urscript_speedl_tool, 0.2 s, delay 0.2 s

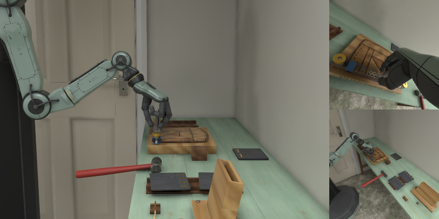R -33 306 1525, 0 100 0, 98 0 -20, 20, tips 20 37 148, 30 76 150, 8 76 150, -13 48 80. Base. Camera 1210, 0 16 99, 100 0 0

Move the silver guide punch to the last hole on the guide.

speedl(in_tool([0.000, 0.000, 0.000, 0.00, 0.00, 0.00]), a=5)
rq_move(234)
set_thumb([0.000, 0.005, 0.000])
set_index([0.000, -0.013, 0.000])
set_middle([0.000, -0.013, 0.000])
set_ring([0.000, 0.000, 0.000])
set_base([0.000, 0.000, 0.00])
